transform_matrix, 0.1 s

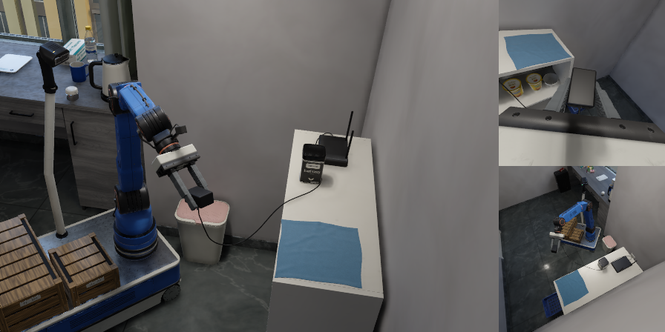R 153 -849 1178, 6 -85 -52, -99 -13 9, 49. Camera -439 -1791 2121, 51 63 -59, 80 -59 6
matrix: 0.147 -0.987 0.063 0.153 -0.508 -0.130 -0.852 -0.849 0.849 0.093 -0.520 1.178; gripper: 0.049

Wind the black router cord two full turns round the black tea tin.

matrix: 0.192 -0.972 0.137 0.214 -0.510 -0.218 -0.832 -0.813 0.839 0.090 -0.537 1.188; gripper: 0.040
